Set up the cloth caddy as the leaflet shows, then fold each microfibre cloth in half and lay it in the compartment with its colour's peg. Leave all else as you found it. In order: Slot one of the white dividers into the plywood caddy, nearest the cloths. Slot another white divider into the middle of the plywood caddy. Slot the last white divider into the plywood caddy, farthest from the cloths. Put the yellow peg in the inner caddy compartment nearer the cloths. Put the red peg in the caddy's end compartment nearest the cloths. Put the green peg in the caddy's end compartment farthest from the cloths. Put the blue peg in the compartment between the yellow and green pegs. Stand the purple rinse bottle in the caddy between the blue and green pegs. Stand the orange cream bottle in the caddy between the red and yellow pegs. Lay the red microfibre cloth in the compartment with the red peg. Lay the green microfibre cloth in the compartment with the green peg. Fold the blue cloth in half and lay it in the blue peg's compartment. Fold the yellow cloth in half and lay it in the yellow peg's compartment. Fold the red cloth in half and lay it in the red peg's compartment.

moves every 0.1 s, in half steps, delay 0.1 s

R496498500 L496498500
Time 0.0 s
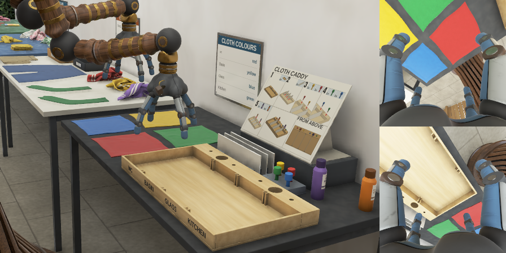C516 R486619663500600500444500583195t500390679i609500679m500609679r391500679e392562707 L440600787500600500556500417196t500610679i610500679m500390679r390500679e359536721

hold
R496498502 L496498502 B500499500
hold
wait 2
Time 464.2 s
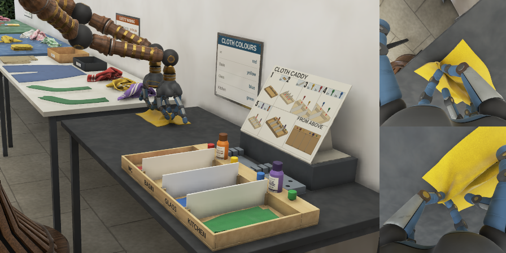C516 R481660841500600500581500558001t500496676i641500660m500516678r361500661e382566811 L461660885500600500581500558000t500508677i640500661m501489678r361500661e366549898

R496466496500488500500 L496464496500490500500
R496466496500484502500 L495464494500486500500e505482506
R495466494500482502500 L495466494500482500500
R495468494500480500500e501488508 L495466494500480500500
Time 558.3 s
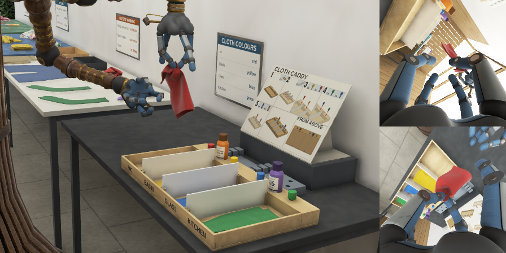C516 R490573695500600500590500544001t500496675i610500679m501516678r360500661e401516748 L466616739551500414586500551047t500536677i540500681m500469678r460500681e338592843

Lt500520501i518500503m500491500r482500503
Lt500514501i518500502m500489501r482500502
Lt500508500i518500501m500488501r482500501
Li518500500m500488501r482500500
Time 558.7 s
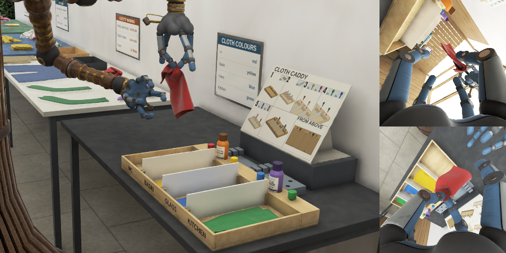C516 R490573695500600500590500544001t500496675i610500679m501516678r360500661e401516748 L466616739551500414586500551077t500556679i558500685m500460678r442500685e338592843

Li518500500m500488501r482500500
Li518500499m500488501r482500499
Li518500498m500491500r482500498
Ri510500496 Li518500497r482500497
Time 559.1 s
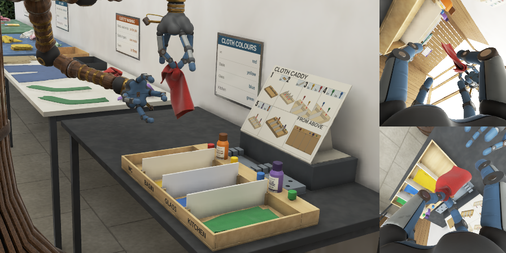C516 R490573695500600500590500544001t500496675i610500679m501516678r360500661e401516748 L466616739551500414586500551094t500560679i579500685m500446679r421500685e338592843

Ri512500495 Li518500496r482500496
Ri512500494 Li518500495m500499500r482500495
Ri510500495 Li518500494r482500494
Ri509500495 Li518500493r482500493
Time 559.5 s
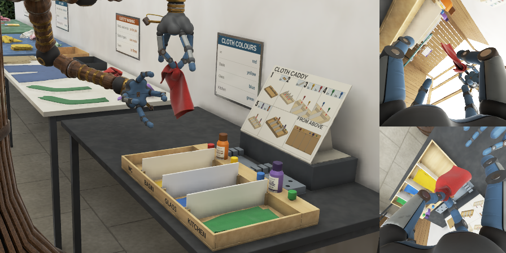C516 R490573695500600500590500544001t500496675i621500674m501516678r360500661e401516748 L466616739551500414586500551099t500559679i603500680m500441679r397500681e338592843

Ri509500494 Li517500493r483500493
Li517500492r483500492
Ri506500495 Li515500491r485500491
Ri508500494 Li513500492r487500492
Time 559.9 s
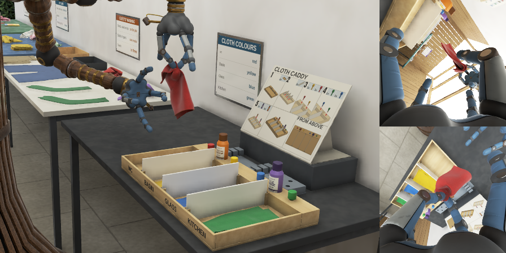C516 R490573695500600500590500544001t500496675i630500669m501516678r360500661e401516748 L466616739551500414586500551099t500559679i621500673m500441679r379500673e338592843

Ri509500494 Li511500492r489500492
Ri507500495 Li510500492r490500492
Lr493500494
hold
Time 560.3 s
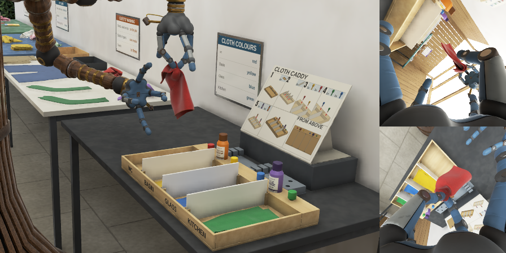C516 R490573695500600500590500544001t500496675i639500662m501516678r360500661e401516748 L466616739551500414586500551100t500560679i636500664m500441679r364500664e338592843

L498496498
R496490498e502492500 L498490498e502492500
R496474498e502478500 L498476498e502478500
R498460498e504464498 L498460498e502464500
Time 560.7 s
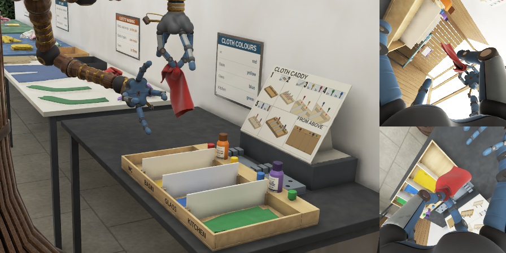C516 R490572695500600500590500544001t500496675i640500661m501516678r360500661e401516748 L466616739551500414586500551100t500560679i638500662m500441679r362500661e339591843

R498450496e504456498 L498450496e502456504
R498448496e504456498 L498448496e505454506
R498454498e504458498 L498454498e502458502
R498458498e502460498 L498458498e500460500
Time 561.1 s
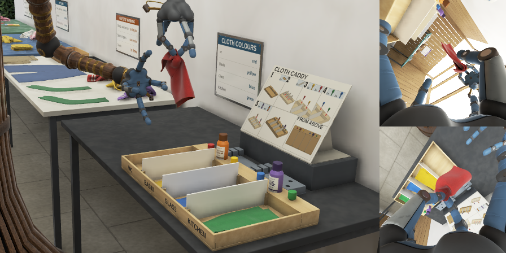C516 R490561695500600500590500544001t500496675i640500661m501516678r360500661e402506748 L466604739551500414586500551100t500560679i638500662m500441679r362500661e339582844

R498460498e502462498 L498460498e500462498
R498460498e502460498 L498460498e502462498
R496462496e502462498 L498462498e502462498
R496470496e502466498 L496470498e499466492
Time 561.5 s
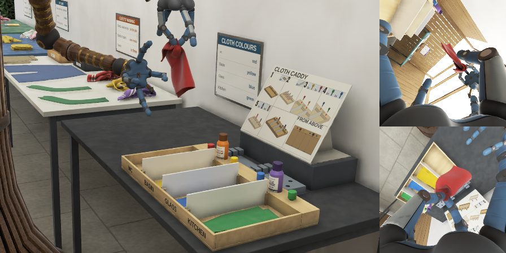C516 R490552695500600500590500544001t500496675i640500661m501516678r360500661e402497748 L466595739551500414586500551100t500560679i638500662m500441679r362500661e339573844

L496486496e499482492
R498496498 L498496496
L500498498
hold
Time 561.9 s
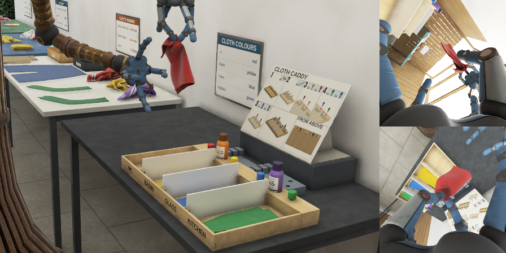C516 R490550695500600500590500544001t500496675i640500661m501516678r360500661e401493748 L466593739551500414586500551100t500560679i638500662m500441679r362500661e338568843

hold
hold
hold
hold
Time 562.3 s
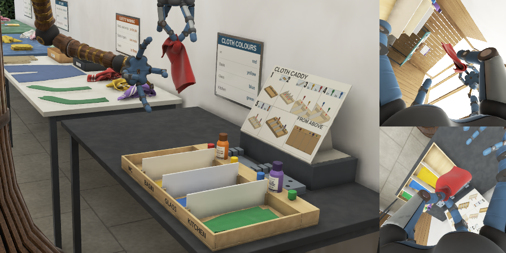C516 R490549695500600500590500544001t500496675i640500661m501516678r360500661e401493748 L466593739551500414586500551100t500560679i638500662m500441679r362500661e339568843

hold
hold
hold
R498498496500504500500 L498498496
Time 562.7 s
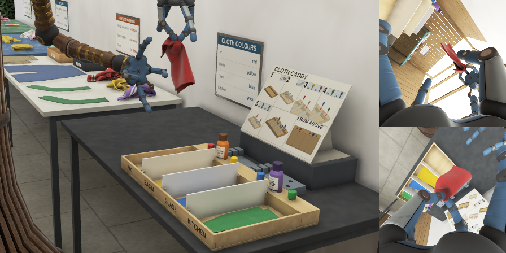C516 R490549695500600500590500544001t500496675i640500661m501516678r360500661e401493748 L466593739551500414586500551100t500560679i638500662m500441679r362500661e339568843

R498498496500508500500 Le511494509
R498498498500514500500 L499498494
R500498498500522500500 L501498492e515494509
R502498498500528500500 L501498490e517494510
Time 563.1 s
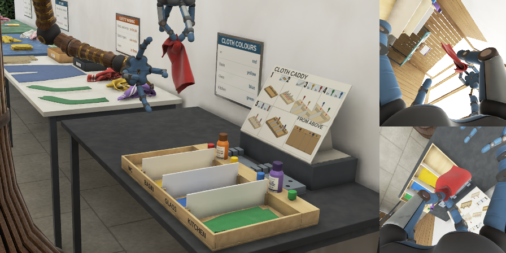C516 R490549695500600500593500536001t500496675i640500661m501516678r360500661e401493747 L466593738551500414586500551100t500560679i638500662m500441679r362500661e340568844

R502498496502532500500 L501498490e517494508
R502498498502532500500 L503498488e517496506
R502498498500532500500 L503498488e517496504
R502500498500532500500 L503498490e512500503
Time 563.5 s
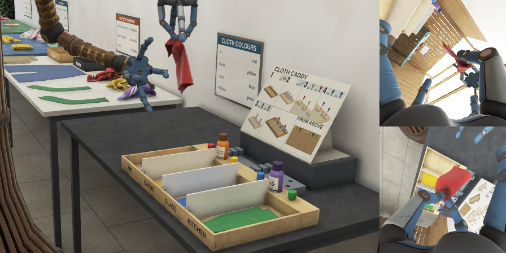C516 R491549695500600501599500512001t500496675i640500661m501516678r360500661e402492747 L467593736551500414586500551100t500560679i638500662m500441679r362500661e343566846

R502498498500532498500 L501498490e510502499
R500498498500532498500 L501498488
R500498498500532500500 L501498488
R502498498500532500500 L503498490
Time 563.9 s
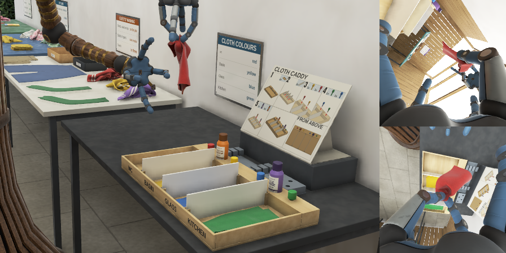C516 R492549695501600500599499490001t500496675i640500661m501516678r360500661e403492747 L468593734551500414586500551100t500560679i638500662m500441679r362500661e346566846

R504498498500530500500 L503498490
R502498498500530500500e506490497 L503498490
R502498496502532500500 L503498490
R500498498502532498500 L501498488
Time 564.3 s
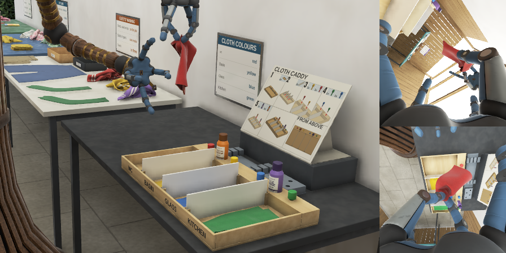C516 R494549695500600500593500463001t500496675i640500661m501516678r360500661e403491747 L470593732551500414586500551100t500560679i638500662m500441679r362500661e347567846

R500498498500532500500 L501498488500498500500
R502498498500532500500 L501498490
R502498496500532500500 L501500490500498500500
R502498498500532500500 L503500488500496500500
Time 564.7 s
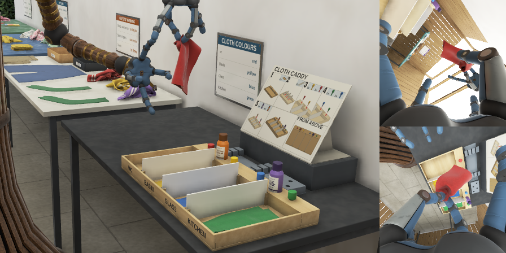C516 R494549695500600500582500443001t500496675i640500661m501516678r360500661e404491746 L470592731551500414586500551100t500560679i638500662m500441679r362500661e348568845

R502498498500532500500e504496498 L503498488
R502498498500532498500 L501498490500498500500
R502498498500532498500 L501498490500498500500
R500500498500532500500 L501498488500496500500
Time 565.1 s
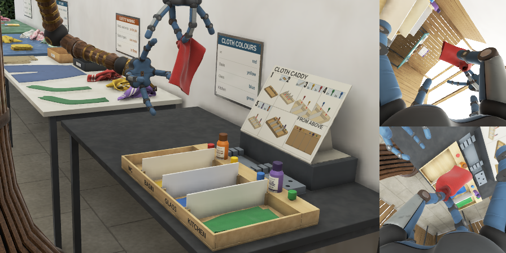C516 R495549695501600500562499422001t500496675i640500661m501516678r360500661e404490746 L472593728553500415585500553100t500560679i638500662m500441679r362500661e349569843

R502498498502532500500 L501498488
R502498496502532500500e510490495 L501498490500498500500
R502498496500532500500 L503498490502498500500
R502498498500532500500 L503498488502496500500
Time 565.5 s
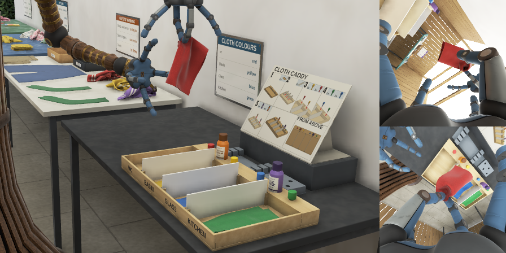C516 R496549695500600500541500409000t500496675i640500661m501516678r360500661e405489745 L472593726555500417583500555100t500560679i638500662m500441679r362500661e349570842

R502498498500532500500 L501498488
R500498498500532500500 L501498490500498500500
R500498498500532498500 L501498490500498500500
R502498498500532498500e504498498 L501498488500498500500
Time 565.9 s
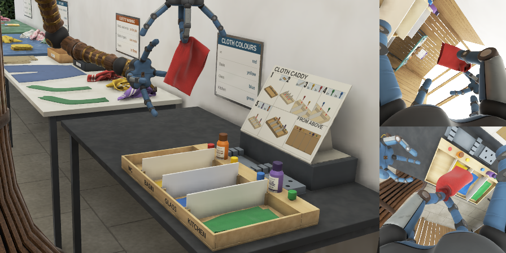C516 R497549695500600500516500401000t500496675i640500661m501516678r360500661e406489745 L474593724557500418582500557100t500560679i638500662m500441679r362500661e350571841

R502498498500530500500 L501498488500498500500
R502498498500530500500 L503498488500498500500
R502500496500532500500 L503498488500498500500
R502498496500532500500e508496495 L501498490500498500500
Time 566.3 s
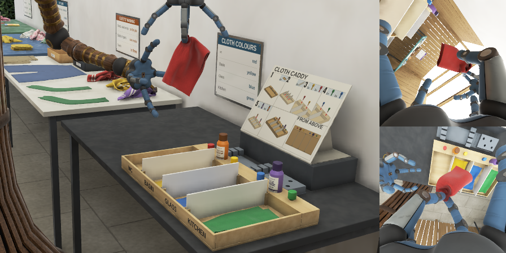C516 R498549695500600500491500400000t500496675i640500661m501516678r360500661e407489745 L475593722558500419581500558100t500560679i638500662m500441679r362500661e351572840

R502498498500532500500 L501498490500496500500
R502498498500532500500 L501498490
R502498498500532498500 L501498490
R502498498500532498500 L503498488500498500500
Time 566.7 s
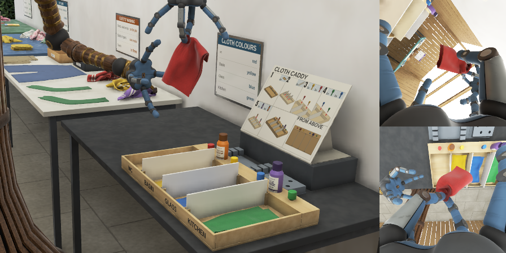C516 R499549695500600499466499406000t500496675i640500661m501516678r360500661e408489744 L475592720560500420580500560100t500560679i638500662m500441679r362500661e351573838

R502500498500532500500e508496495 L503500488
R502498496502532500500 L501498490500498500500
R502498496502532500500 L501498490500496500500
R500498498500532500500 L501498488
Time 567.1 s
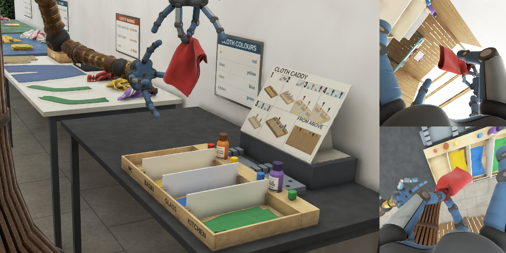C516 R500549695500600500444500417000t500496675i640500661m501516678r360500661e408488744 L477593718561500421579501561100t500560679i638500662m500441679r362500661e352574837

R500498498500532500500 L501498488
R500498498500528500500e504494498 L501498490502498500500
R502498498500524500500 L501500492
R500498500500516500500 L499498494500498498500
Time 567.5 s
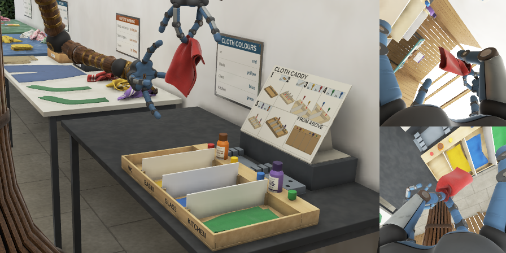C516 R501549695500600500427500431000t500496675i640500661m501516678r360500661e409487743 L477593717562500422578500562100t500560679i638500662m500441679r362500661e353575836

R498498498500510500500 L500498496
hold
hold
hold
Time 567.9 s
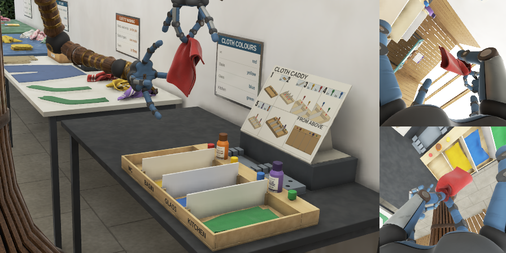C516 R501549695499600500421499438000t500496675i640500661m501516678r360500661e409487743 L478593716563500422578500563100t500560679i638500662m500441679r362500661e353576834

hold
hold
hold
hold
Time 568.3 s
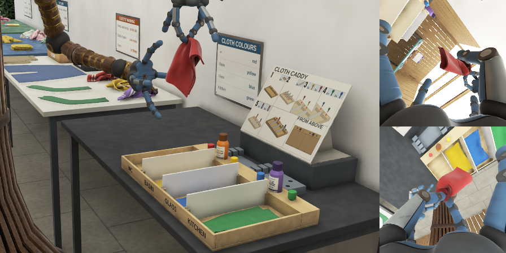C516 R501549695499600500422499438000t500496675i640500661m501516678r360500661e409487743 L478593716563500422578500563100t500560679i638500662m500441679r362500661e353576834

hold
hold
hold
hold
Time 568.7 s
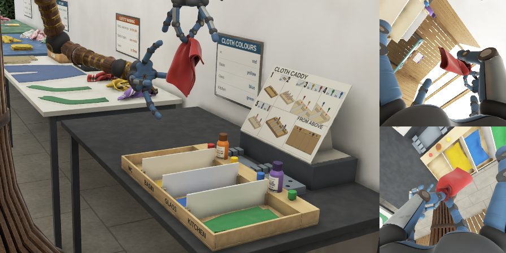C516 R501549695499600500422499438000t500496675i640500661m501516678r360500661e409487743 L478593716563500422578500563100t500560679i638500662m500441679r362500661e353576834

hold
hold
L497498494500498500500
L499498492
L501496486500494500500
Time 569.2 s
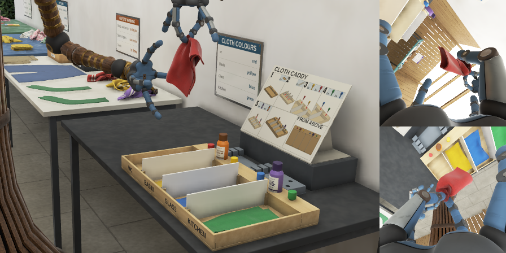C516 R501549695499600500422499438000t500496675i640500661m501516678r360500661e409487743 L478592715563500423577500563100t500560679i638500662m500441679r362500661e352576834

L502494482500490500500
L504494478500488500500
L506494475500488500500
L503494474502486500500
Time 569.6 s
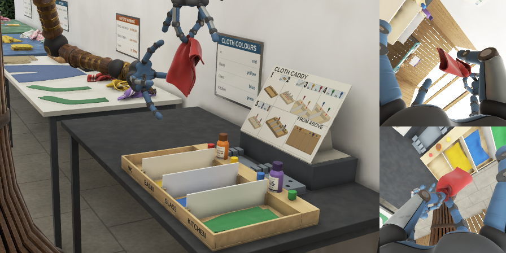C516 R501549695499600500422499438000t500496675i640500661m501516678r360500661e409487743 L479592712568500427573500568100t500560679i638500662m500441679r362500661e351579830

L503494474500486500500
L506494475500486500500
L506492477500486500500
L506490477500488500500
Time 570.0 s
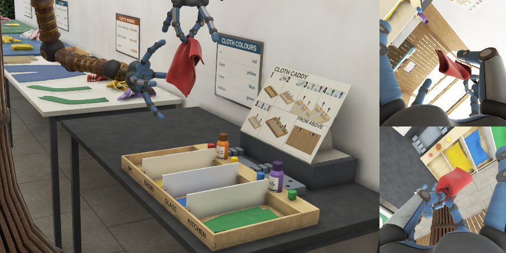C516 R501549695499600500422499438000t500496675i640500661m501516678r360500661e409487743 L481591707576500435565500576100t500560679i638500662m500441679r362500661e350583822

L508492479500492500500
L510490479500496500500e530502497
L512490483e539496506
L513488485e534496503
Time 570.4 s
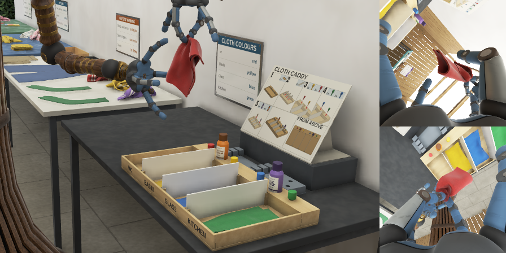C516 R501549695500600500422499438000t500496675i640500661m501516678r360500661e409487743 L484589703579500439561500579100t500560679i638500662m500441679r362500661e352586817

L515488485e532498497
L515488485e532500497
L513488485e530500497
L511488487e526500495
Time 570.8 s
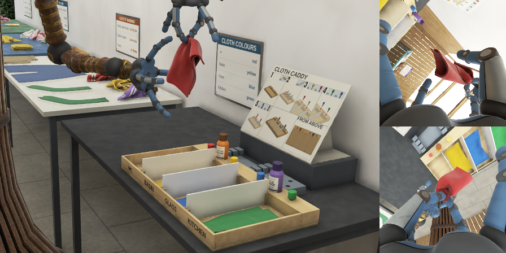C516 R501549695499600500422499438000t500496675i640500661m501516678r360500661e409487743 L488586700579500439561500579100t500560679i638500662m500441679r362500661e359585817

L509488489e522500496
L507492491e516500496
L503496494e512498497
Le506500497
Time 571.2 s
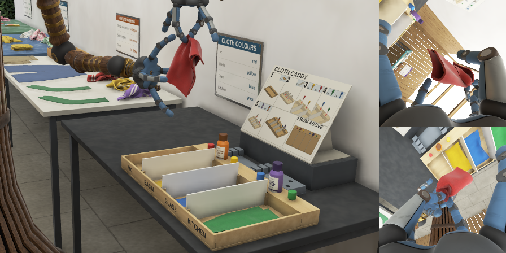C516 R501549695499600500422499438000t500496675i640500661m501516678r360500661e409487743 L490585698579500439561501579100t500560679i638500662m500441679r362500661e363585817

hold
hold
hold
hold
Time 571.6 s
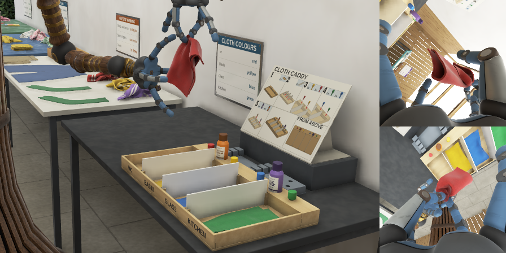C516 R501549695499600500422499438000t500496675i640500661m501516678r360500661e409487743 L490585698579500439561500579100t500560679i638500662m500441679r362500661e363585817

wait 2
L498498500
hold
L496498498
hold
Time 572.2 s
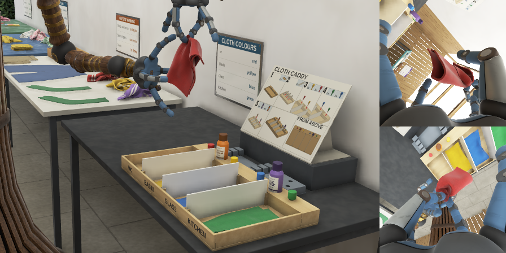C516 R501549695499600500422499438000t500496675i640500661m501516678r360500661e409487743 L491584698579500439561500579100t500560679i638500662m500441679r362500661e363585817

hold
hold
Lt500487503m500507503
hold
Lt500486502m500507502
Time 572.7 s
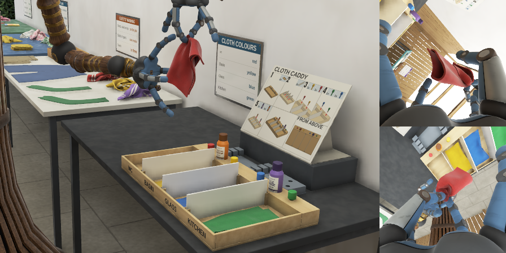C516 R501549695499600500422499438000t500496675i640500661m501516678r360500661e409487743 L490584698579500439561500579097t500558680i638500662m500441679r362500661e363585817

Lt500481498m500510501
Lt500483497m500511500
Lm500511500
Lm500512498
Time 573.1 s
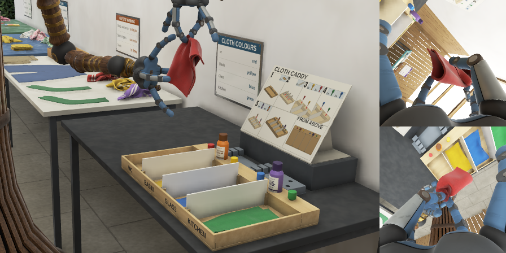C516 R501549695499600500422499438000t500496675i640500661m501516678r360500661e409487743 L490584698579500439561500579064t500535680i638500662m500452682r362500661e363585817

Lt500498500m500513498
Lm500512498
hold
Lm500504499
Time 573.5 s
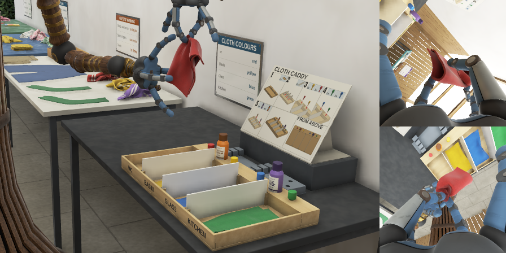C516 R501549695499600500422499438000t500496675i640500661m501516678r360500661e409487743 L490584698579500439561500579044t500530679i638500662m500466680r362500661e363585817

hold
Lt500490500m500507500
Lt500487499m500507500
Lt500487499m500508500
Lt500484496m500510498
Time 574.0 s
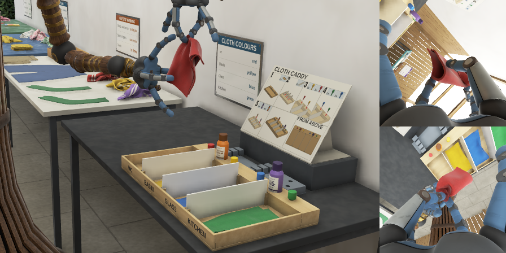C516 R501549695499600500422499438000t500496675i640500661m501516678r360500661e409487743 L490584698579500439561500579029t500522679i638500662m500474680r362500661e363585817

Lt500483494m500511497
Lt500482492m500512496
Lm500512495
Lm500512494
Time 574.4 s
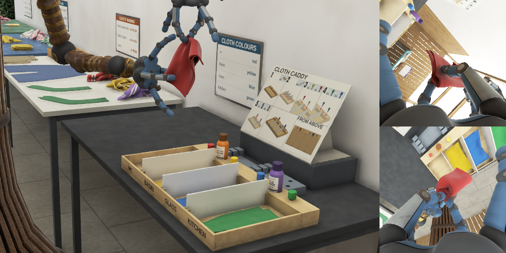C516 R501549695499600500422499438000t500496675i640500661m501516678r360500661e409487743 L490584698579500439561500579002t500505675i638500662m500484678r362500661e363585817

Lm500513494
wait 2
Lm500514493
hold
Lm500514492
R498498496502502500500 L498498500502500502500m500515492
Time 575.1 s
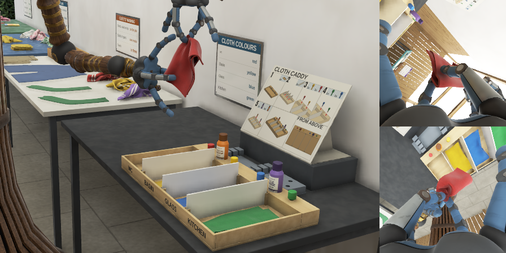C516 R501549695499600500422499438000t500496675i640500661m501516678r360500661e409487743 L490584698579500439561500579000t500504675i638500662m500485678r362500661e363585817

R499498494 L496496502504500504500
R501500492504500500500 L494494505507500505500
R503500490506498501500 L493494509507500507500
R502500484507498505500 L495490515507500511500e547462550
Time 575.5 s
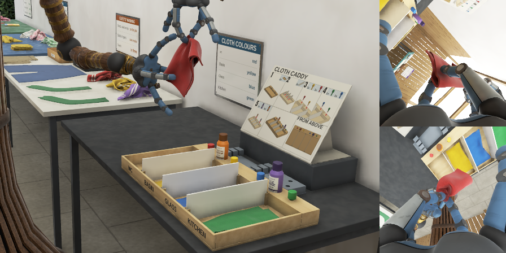C516 R502549695500600501421501438000t500496675i640500661m501516678r360500661e410487742 L490584699579504439561500580000t500505675i638500662m500486678r362500661e368582822

R500500480507498507500 L498488520511500513500m500515491e562448558
R496502478509498507500 L500486522513500515500e576432563
R494502477511496507500 L504484524514500517500
R490502477511496509500 L506482523514500519500
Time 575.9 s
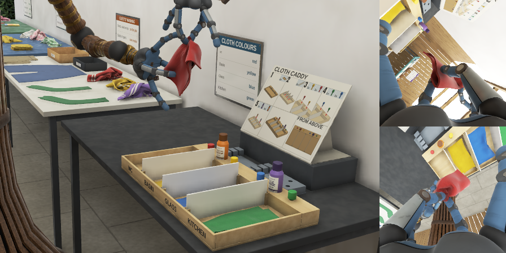C516 R502550691495600507422500437000t500496675i640500661m501516678r360500661e416485738 L490582704579516440560500580000t500505675i638500662m500486678r362500661e381570834

R486502479511496509500 L510482523514500519500
R484504481511496507500e526482477 L514480519514500517500e549452525
R484506483511496509500e524474478 L514480517514500517500e579416526
R485504485509496509500e526474475 L512480515514500519500e599388530
